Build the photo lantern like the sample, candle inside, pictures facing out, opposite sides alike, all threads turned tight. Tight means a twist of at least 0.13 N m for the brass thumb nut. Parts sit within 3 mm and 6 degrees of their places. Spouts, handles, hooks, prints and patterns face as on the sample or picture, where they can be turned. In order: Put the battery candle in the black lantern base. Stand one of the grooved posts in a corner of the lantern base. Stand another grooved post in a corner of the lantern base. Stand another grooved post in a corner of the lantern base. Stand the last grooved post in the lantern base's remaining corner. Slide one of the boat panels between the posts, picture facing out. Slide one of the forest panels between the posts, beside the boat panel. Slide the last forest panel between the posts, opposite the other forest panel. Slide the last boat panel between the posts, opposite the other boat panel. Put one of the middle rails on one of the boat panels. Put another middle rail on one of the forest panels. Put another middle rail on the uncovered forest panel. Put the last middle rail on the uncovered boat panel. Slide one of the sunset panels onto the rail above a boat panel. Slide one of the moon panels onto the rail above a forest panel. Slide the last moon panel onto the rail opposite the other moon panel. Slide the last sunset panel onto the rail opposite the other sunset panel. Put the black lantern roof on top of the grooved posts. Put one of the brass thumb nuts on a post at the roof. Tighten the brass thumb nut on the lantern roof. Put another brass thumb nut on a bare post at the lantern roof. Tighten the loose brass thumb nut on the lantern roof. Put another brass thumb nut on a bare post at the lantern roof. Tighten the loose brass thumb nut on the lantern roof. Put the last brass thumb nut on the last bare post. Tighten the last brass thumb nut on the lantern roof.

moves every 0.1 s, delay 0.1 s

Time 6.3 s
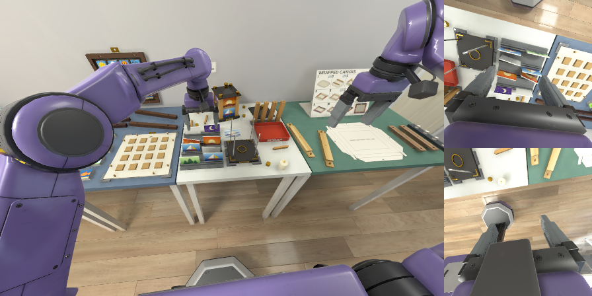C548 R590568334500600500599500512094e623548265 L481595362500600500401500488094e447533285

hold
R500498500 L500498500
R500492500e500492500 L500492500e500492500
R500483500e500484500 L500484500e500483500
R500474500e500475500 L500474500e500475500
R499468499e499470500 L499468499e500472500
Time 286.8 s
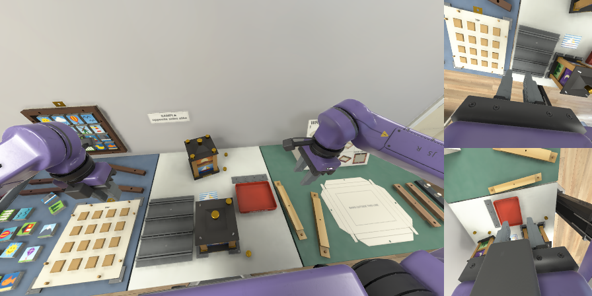C548 R563605312500600500510500401038e629564262 L420604295500600500599500512025e366570234

hold
hold
B501500500
B510500500
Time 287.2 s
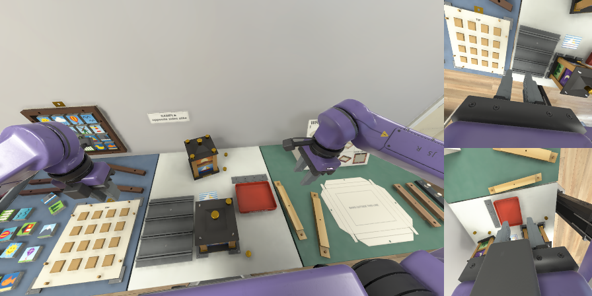C548 R563605312500600500510500401038e629564262 L419604295500600500599500512025e366570234

B524500500
B536500500
B537500500
B527500500
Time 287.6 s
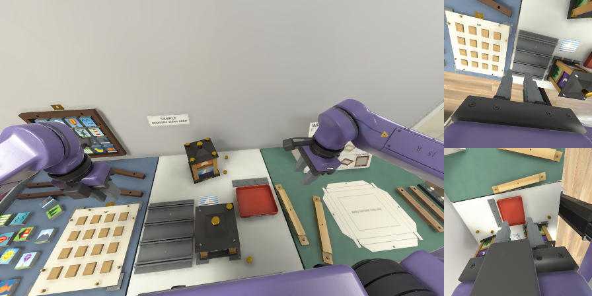C547 R563604313499600501510501401038e629564264 L419604296500600501599500512025e366570235

hold
hold
hold
hold
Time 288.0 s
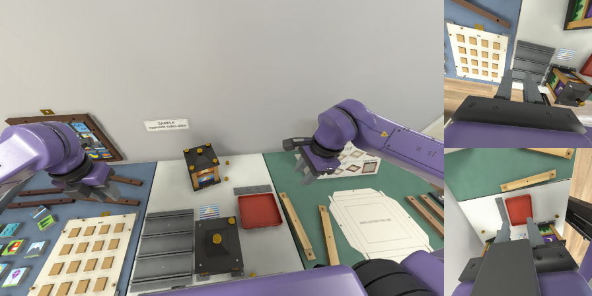C548 R563605312500600500510500401038e629564261 L419605295500600499599500512025e366570232

hold
hold
hold
L500499497
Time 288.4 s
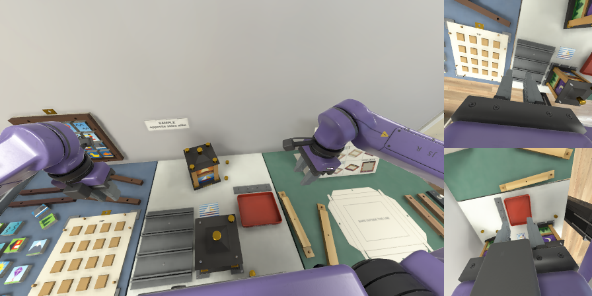C548 R563605312500600500510500401038e629564261 L419605295500600500599500512025e366570233

hold
hold
hold
hold
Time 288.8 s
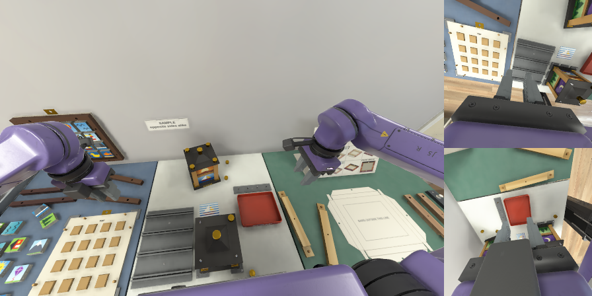C548 R563604312500600500510501401038e629564263 L419604295500600500599500512025e366570234

R497503504500497500500
R492507509500494500496
R483516520500487499500
R475524531500481498500
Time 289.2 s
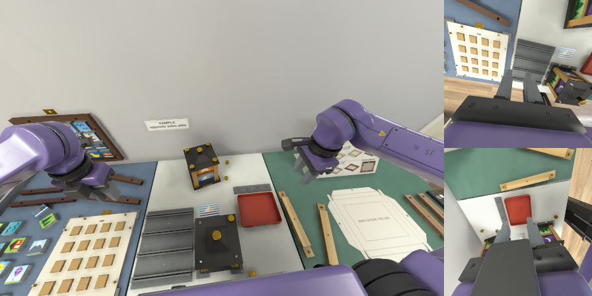C548 R562605314500600500513500401034e629562263 L419604295500600500599500512025e366570234

R467531542501475498500
R461536548501471498500
R457539551502469498500
R456540552502468499500
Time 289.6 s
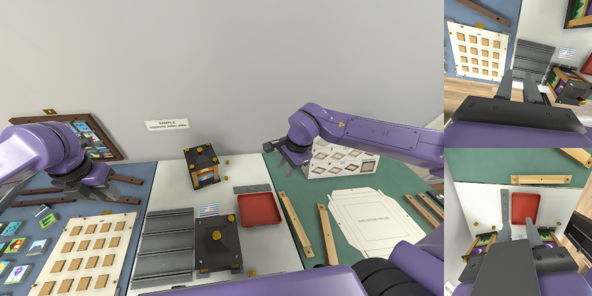C548 R553615326502600501538500407034e620552277 L419604295500600500599500512025e366570233

R456540552503467499500
R457540553503467499500
R457541553503467499500
R456540553503467499500
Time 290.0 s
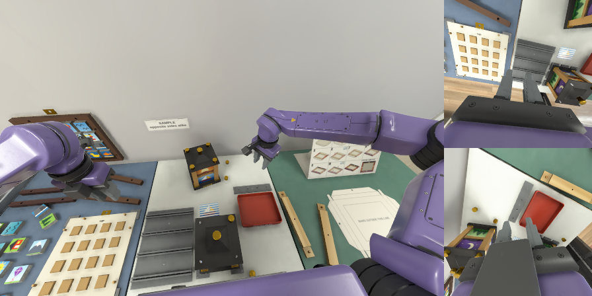C548 R538628343504600503569499428034e602550295 L419604295500600500599500512025e366570234

R456540553503467500500
R456540553503467500500
R456540553503468500500
R457540553504468500500
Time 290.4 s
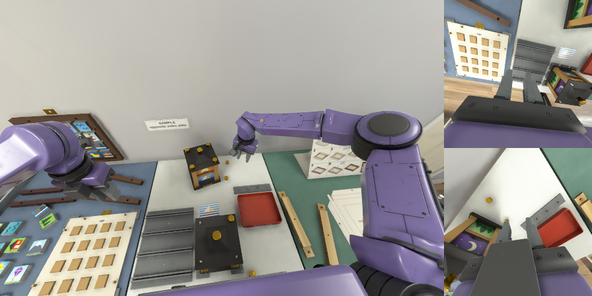C548 R523642361503600507591500459034e583557308 L419604295500600500599500512025e366570234

R458539551504469500500
R461538547504471500500
R469534538503477500500
R477528528503483500500
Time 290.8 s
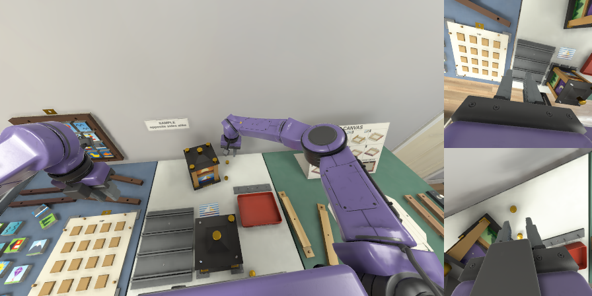C548 R509656378501599510600500494034e561572314 L419604295500600500599500512025e366570233

R488519516502490500500
R494512508
R499506503
hold
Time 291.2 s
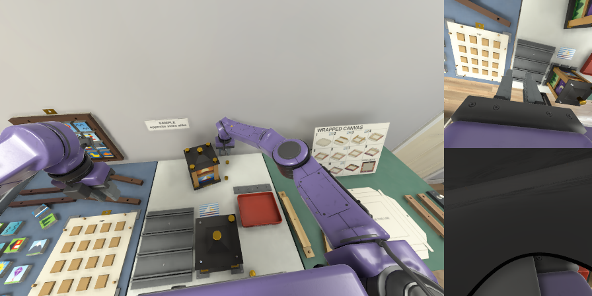C548 R503663385499599512599500510034e548583313 L419605295500600500599500512025e366570233

hold
hold
hold
R501497498
R503496496
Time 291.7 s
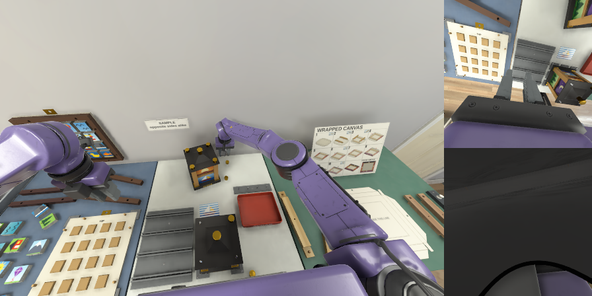C548 R503664386499599512599500510034e548583313 L419604295500600500599500512025e366570234

R507500492
R510508489
R511519487
R510526488
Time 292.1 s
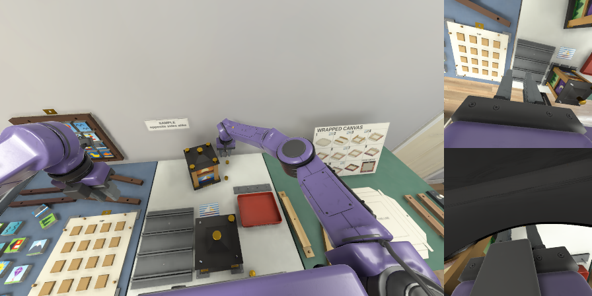C548 R504664384499599512599500510034e553581314 L419605295500600500599500512025e366570234

R508528491
R504524495
R502517498
R500510499
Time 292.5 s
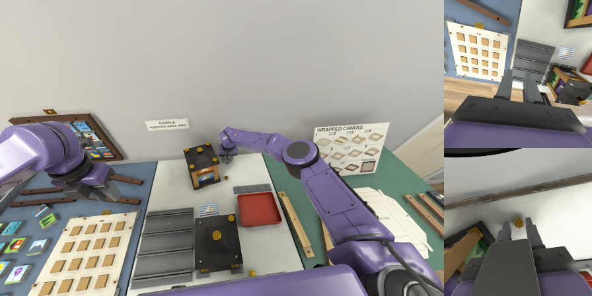C548 R507673380499599512599500510034e556584314 L419604295500600500599500512025e366570233

R500505500
hold
hold
hold
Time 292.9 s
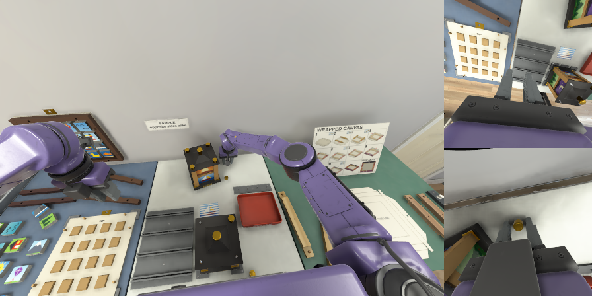C548 R507676380499599512599500510034e555586313 L419604295500600500599500512025e366570234

R500500500500500500482
hold
hold
hold
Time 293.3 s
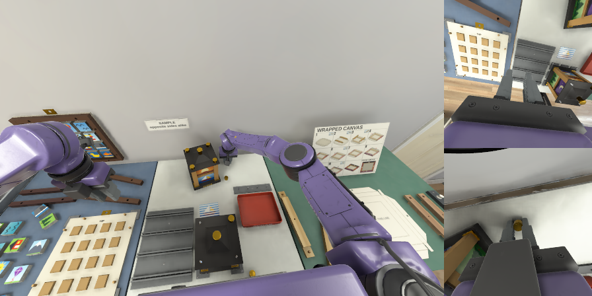C548 R507676380499599512599500510020e555586313 L419604295500600500599500512025e366570234

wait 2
R500495499
R500489498500499500500
R499477496500498500500
R498465492500497500500
R496453486500495500500
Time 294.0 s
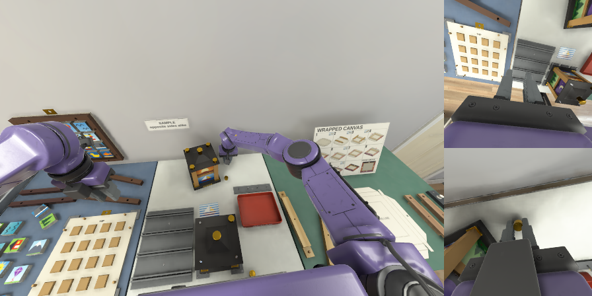C548 R507671379499599512599500511020e557583314 L419605295500600500599500512025e366570233

R494446480500493500500
R493442474500491500500
R492442469500489500500
R491443466499488500500
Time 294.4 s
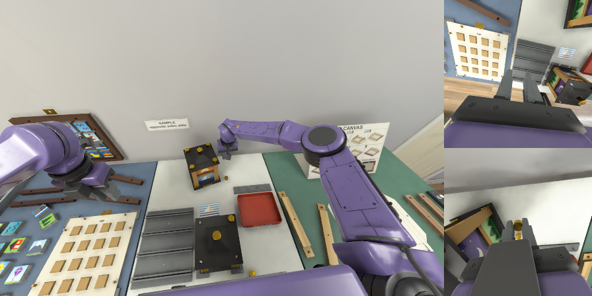C548 R505653373497599513598500520020e564570314 L419605295500600500599500512025e366570233

R490446464499487500500
R488451460499486500500
R487457456499484500500
R485468450499482500500
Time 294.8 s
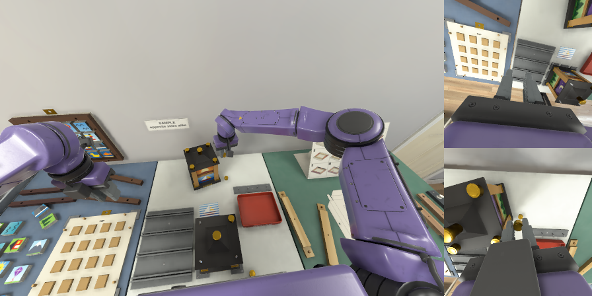C548 R501635360495599513594500535020e571557311 L419605295500600500599500512025e366570233

R484478444499480500500
R482487440500478500500
R481492437500477500500
R481495437500477499500
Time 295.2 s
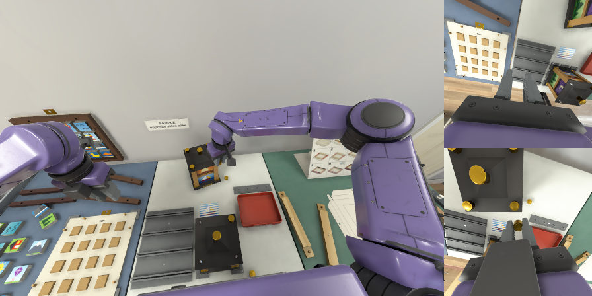C548 R496628342492599511583500556020e575550308 L419604295500600500599500512025e366570234

R480496436499477499500
R481497436499477499500
R480497435499476500500
R481496436499477500500
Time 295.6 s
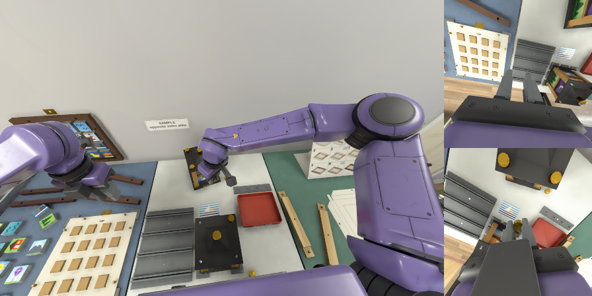C548 R490626320491599509565499576019e574546306 L419604295500600500599500512025e366570234

R481496437500477500500
R482497439500478500500
R484499443500479500500
R487502454499483500500
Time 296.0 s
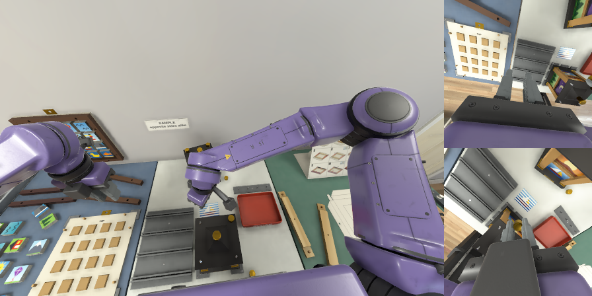C548 R483625299489599507543499590019e569543306 L419604295500600500599500512025e366570234

R490504466499488500500
R494506480499493501500
R497506490
hold
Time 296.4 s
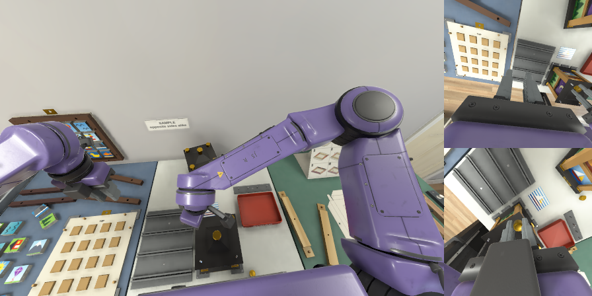C548 R480626287488599504530500596019e563543307 L419604295500600500599500512025e366570234

hold
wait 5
R501501500
R502503500
R502505499
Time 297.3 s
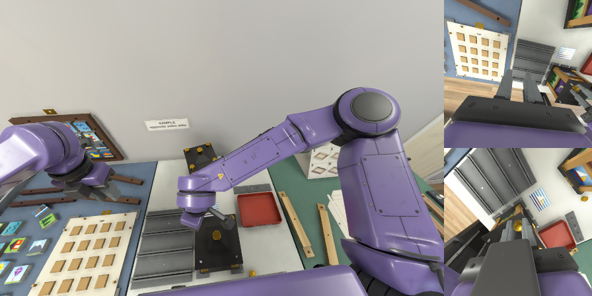C548 R480627287487599504529500596019e563544307 L419604295500600500599500512025e366570234

R503506499
R503507499
R503507499
R502507499
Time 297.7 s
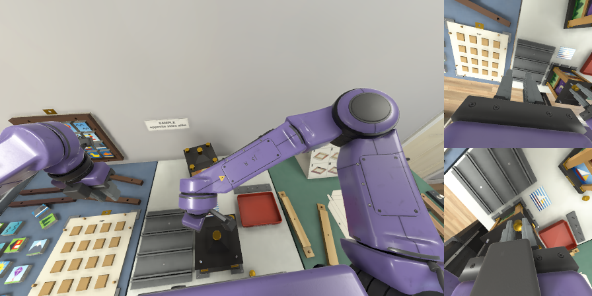C548 R481629287487599504529500596019e563544307 L419604295500600500599500512025e366570234

R502507499
R501507500
R500507500
R500507500
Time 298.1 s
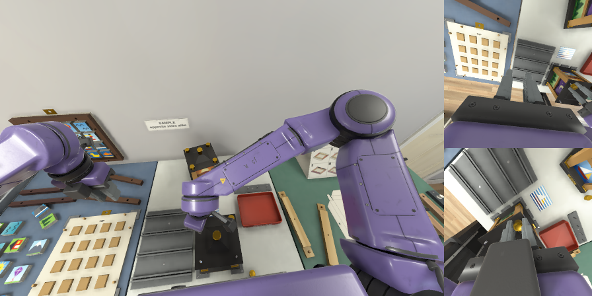C548 R481632287487599504529500596019e563545308 L419604295500600500599500512025e366570234

R500507500
R500506500
hold
R500502500
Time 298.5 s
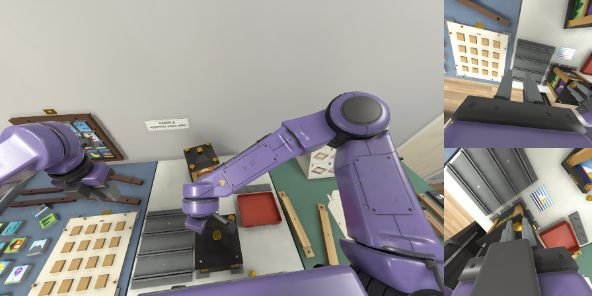C548 R481634287487599504529500596019e562546308 L419604295500600500599500512025e366570234

hold
hold
R500500500
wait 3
R500500500500500500510
R500500500500500500507
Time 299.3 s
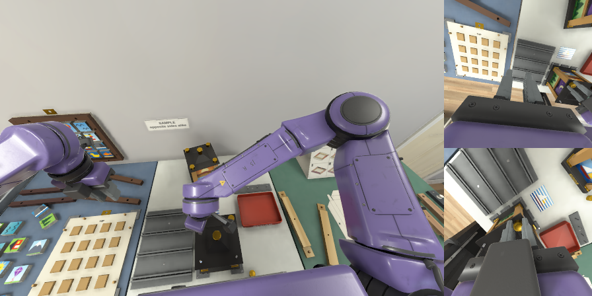C548 R481634287487599504529500596019e562546308 L419604295500600500599500512025e366570234

hold
hold
R500500500
R500501500500500498500
R501502500499500496500
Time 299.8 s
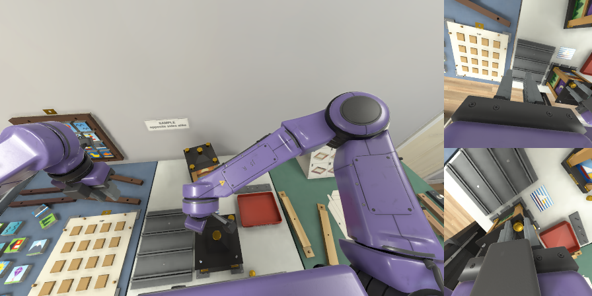C548 R481634287487599504529500596026e562546308 L419604295500600500599500512025e366570234

R501501499498500493500
R501500500497500491500
R501499499497500492500
R501500500498500494500
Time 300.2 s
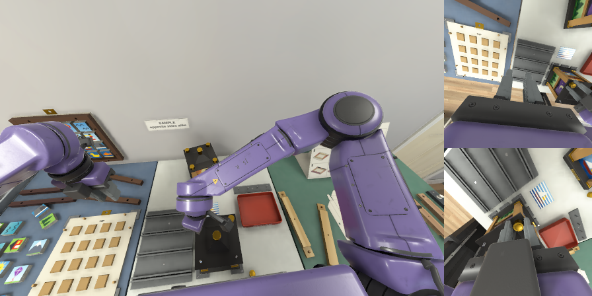C548 R482634287496600502529500596026e558546308 L419604295500600500599500512025e366570234

hold
hold
hold
R500500500500500500489
hold
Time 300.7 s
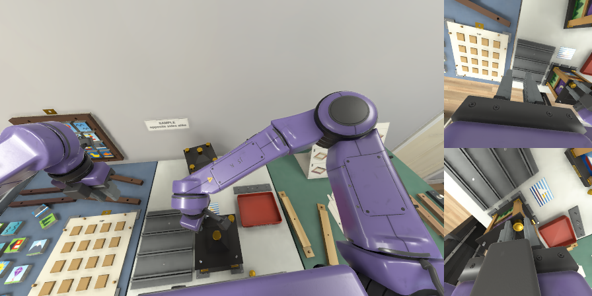C548 R482635287499600500529500596026e556546308 L419604295500600500599500512025e366570234

hold
hold
hold
hold
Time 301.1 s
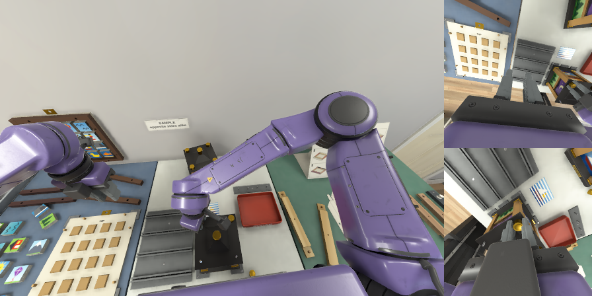C548 R482635287500600500529500596019e556546308 L419604295500600500599500512025e366570234

R500500500500513500500
R500500500500527500500
R500500500500544500500
R500500500500555500500
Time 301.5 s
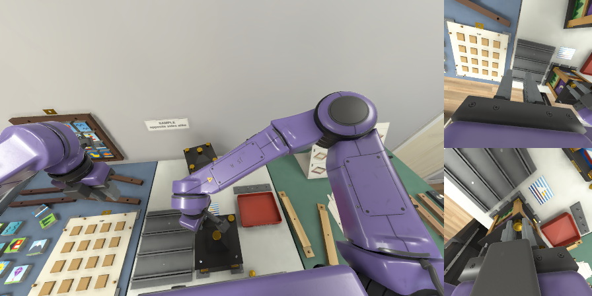C548 R482635287500600500541500591019e556546308 L419604295500600500599500512025e366570234

R500500500500563500500
R500500500500565500500
R500500500500566501500
R500500500500566501500
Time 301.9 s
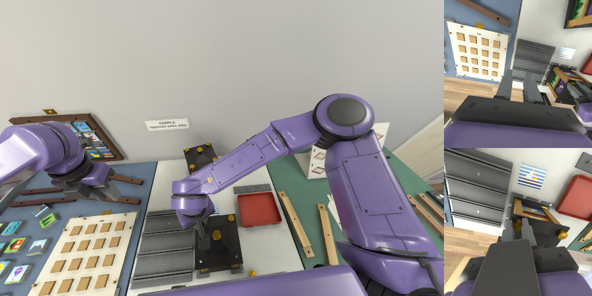C548 R482635287500600501589500545019e556547309 L419604295500600500599500512025e366570234

R500500500500566501500
R500500500500566501500
R501500500500566501500
R501500500500566501500
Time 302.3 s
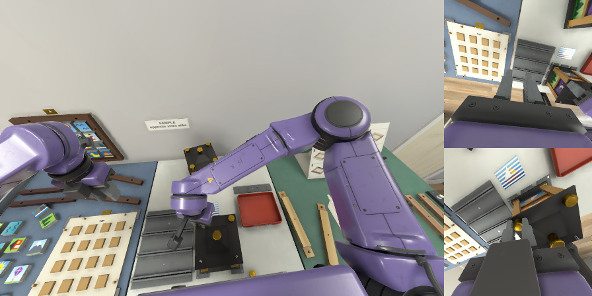C548 R482635286500600501595500469019e557549309 L419604295500600500599500512025e366570234

R501500500500565501500
R501500500500565501500e503505502
R501500500500566501500
R501500500500566501500
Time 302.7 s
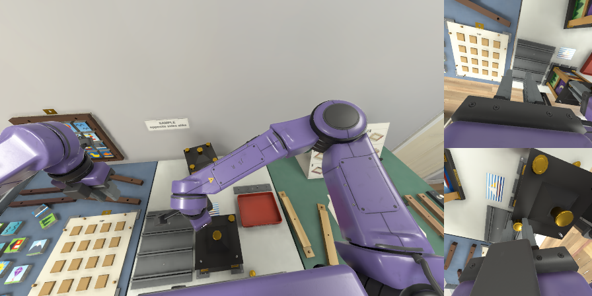C548 R482635287500600500547500412019e558552310 L419605295500600500599500512025e366570233

R501500499500566501500
R501500499500566501500
R501500499500566501500
R501500499500566500500
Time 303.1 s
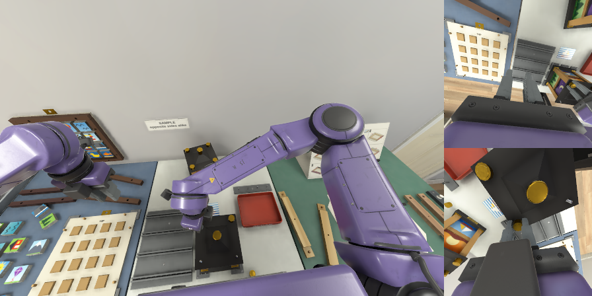C548 R482635287500600501471500404019e558554311 L419605295500600500599500512025e366570233

R501500499499565500500
R501500499499565501500
R500500499499566501500
R500500499500566501500
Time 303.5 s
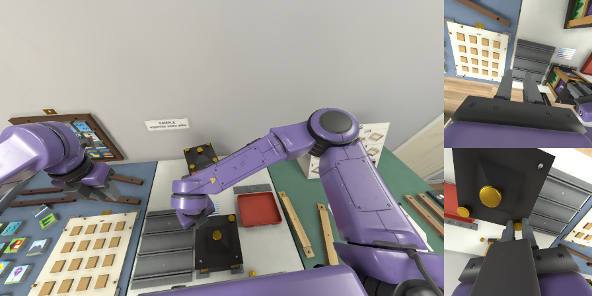C548 R482635287500600501413500452019e559558312 L419605295500600500599500512025e366570233

R500500499500566501500
R500500499499566501500
R500500499499566501500
R500500499499566501500
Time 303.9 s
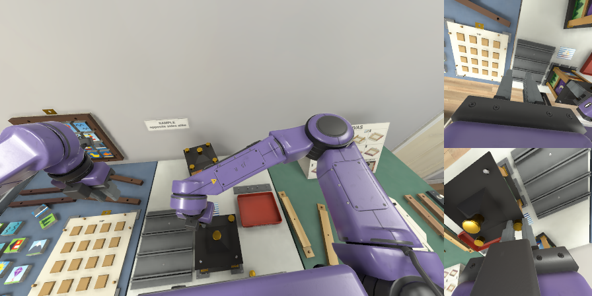C548 R482635287500600501404500527019e559562313 L419604295500600500599500512025e366570233

R500500499500565501500
R500500499500564501500e503513502
R500500499500557501500
R500500499500547501510
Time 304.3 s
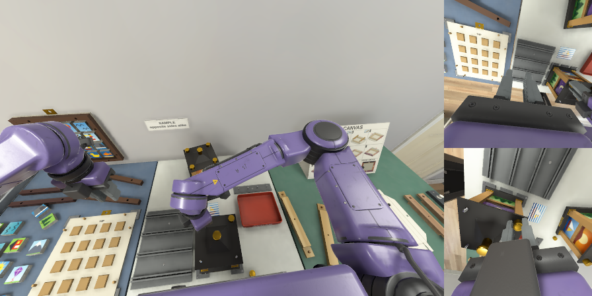C548 R482635287500600501450500587019e560567314 L419604295500600500599500512025e366570233

R500500499500529501506
R500500500500512500500
R500500500500491500500
R500499500500474500500
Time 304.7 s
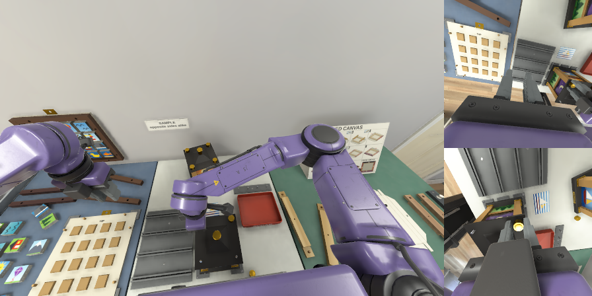C548 R482635287500600501490499599025e561570314 L419605295500600500599500512025e366570234

R500499500500456500500
R500499500500444500500
R500499500500437500500
R500500500500435500500
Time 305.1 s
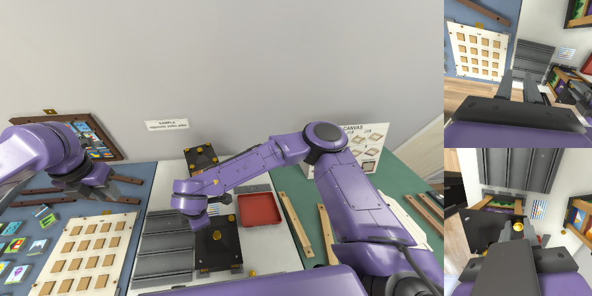C548 R482635287500600500450499587025e560567314 L419605295500600500599500512025e366570234

R500500500500435500500
R500500500501435499500
R500500500501434499500
R500499500500434500500
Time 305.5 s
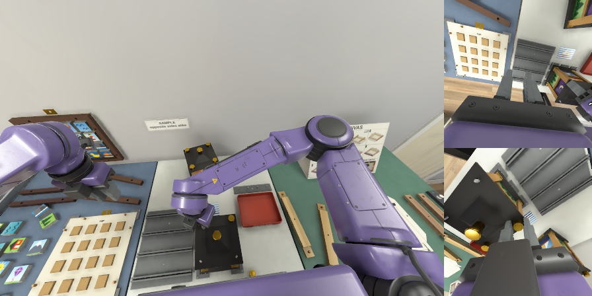C548 R482635287500600500404500528025e560562313 L419605295500600500599500512025e366570234

R500500500500434500500
R500500500500435500500
R500500499500434500500
R500499500500434500500
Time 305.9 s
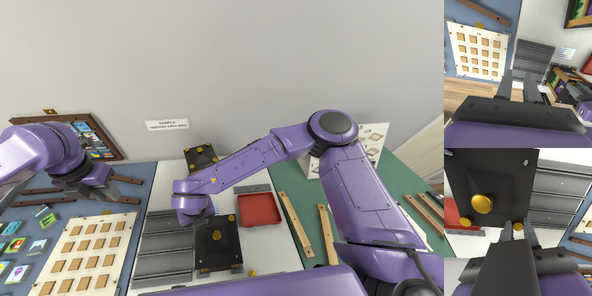C548 R482635287500600500412500453025e559558312 L419605295500600500599500512025e366570234

R500500500500434500500
R500500500501434500500
R501500500501435500500
R501500500500434500500
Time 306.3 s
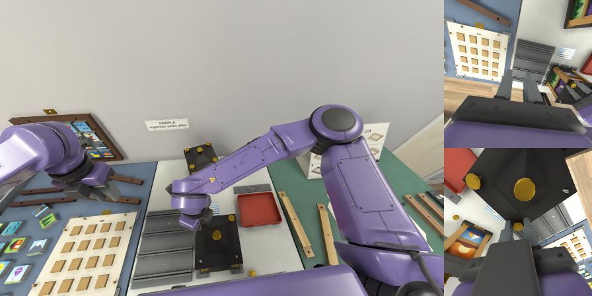C548 R482635287500600500471500404025e558554311 L419605295500600500599500512025e366570234

R501500500500435499500
R500500500500434499500
R500499500501434500500
R500499500500434500500
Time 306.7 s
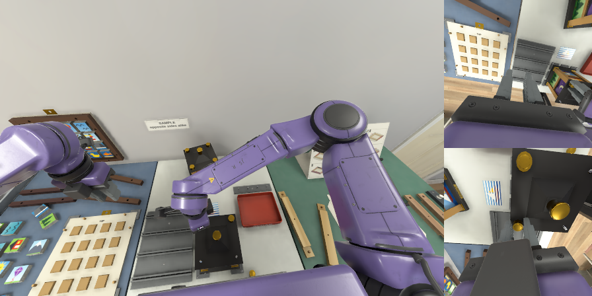C548 R482635287500600500546500411025e557551310 L419605295500600500599500512025e366570234

R500500499500434500500
R500500500500435499500
R500500500500434500500
R500500500500434500500
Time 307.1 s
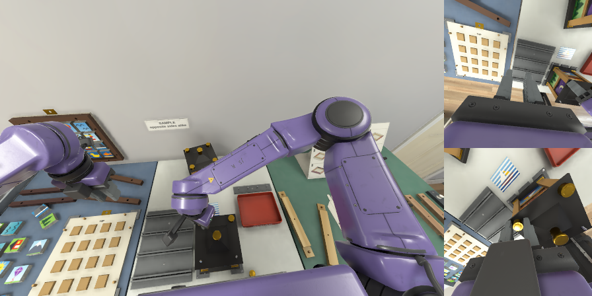C548 R482635287500600500595500469025e557549309 L419605295500600500599500512025e366570234

R500500500500434500500
R500500500501435499500
R500500500501435499500
R500500500500436500500
